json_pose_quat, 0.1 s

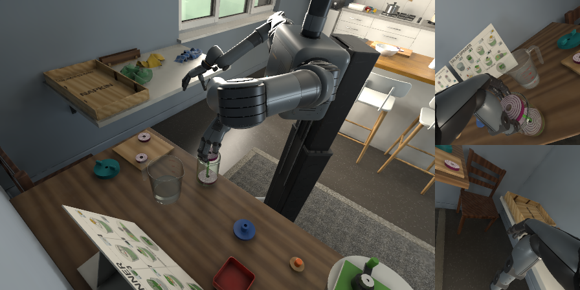R 403 -459 78, 0 0 -100, 100 0 0, 96, tips 17 -13 122, 29 106 123, 6 107 125, -18 107 121. L 356 154 152, 0 0 -100, -56 -83 0, 55, tips 17 -11 124, 27 -82 125, 6 -83 125, -13 -42 57. Base. Camera 436 794 747, -12 -75 -65, -99 8 10
{"right": {"position": [0.403, -0.459, 0.078], "rotation": [0.001, -0.706, -0.709, 0.000], "gripper": 0.096, "thumb": [0.017, -0.013, 0.122], "index": [0.029, 0.106, 0.123], "middle": [0.006, 0.107, 0.125], "ring": [-0.018, 0.107, 0.121]}, "left": {"position": [0.356, 0.154, 0.152], "rotation": [0.000, 0.957, -0.291, 0.000], "gripper": 0.055, "thumb": [0.017, -0.011, 0.124], "index": [0.027, -0.082, 0.125], "middle": [0.006, -0.083, 0.125], "ring": [-0.013, -0.042, 0.057]}, "base": [0.000, 0.000, 0.000]}

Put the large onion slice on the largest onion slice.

{"left": {"position": [0.357, 0.153, 0.152], "thumb": [0.017, -0.010, 0.124], "index": [0.027, -0.083, 0.125], "middle": [0.006, -0.084, 0.125]}}
